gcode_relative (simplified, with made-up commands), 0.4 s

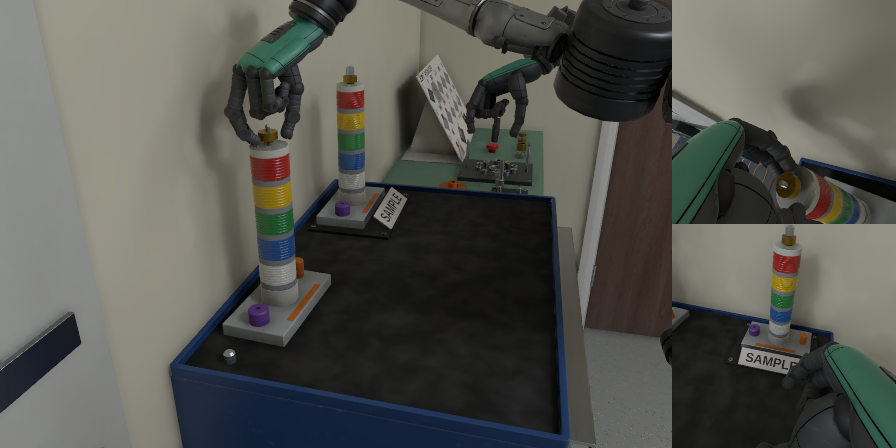R 426 -252 171, 7 49 -87, 99 -14 0, 39, tips 15 9 125, 15 84 126, 6 44 74, -10 40 66, -21 39 59. L 686 146 261, 1 1 -100, -71 -70 -2, 31, tips 15 -24 124, 24 -69 125, 7 -70 125, -10 -41 66, -21 -40 59. Base. Camera 399 823 461, 26 -87 -41, -96 -28 -3

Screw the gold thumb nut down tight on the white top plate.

T1 G91 G1 X0.0 Y0.0 Z0.0 A0.0 B0.0 C0.0 S39.5
T2 G91 G1 X-0.6 Y-0.2 Z-0.4 A-0.2 B-0.1 C-0.7 S20.8
T2 M100 (thumb) 0.0 -5.5 0.5
T2 M100 (index) -1.0 5.1 0.0
T2 M100 (middle) -0.5 4.3 0.2
